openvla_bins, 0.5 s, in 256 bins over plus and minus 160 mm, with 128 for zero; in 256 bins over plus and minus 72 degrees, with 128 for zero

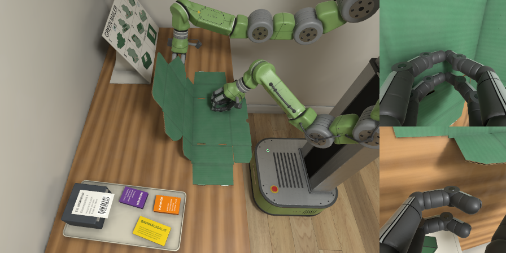R -50 -262 1129, -8 73 68, -6 67 -74, 63, tips 18 25 95, 18 104 128, -18 103 128, -18 22 98. L 112 -91 1080, -60 43 67, -80 -35 -49, 0, tips 18 8 147, 18 -3 145, -18 -2 145, -18 9 148. Base. Camera 867, 0 -55 -83

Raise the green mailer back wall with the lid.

174 163 136 130 130 122 130 128 128 128 128 127 129 128 128 128 128 128 128 128 128 128 128 128 128 0 128 129 128 128 127 128 128 127 128 128 129 128 128 128 128
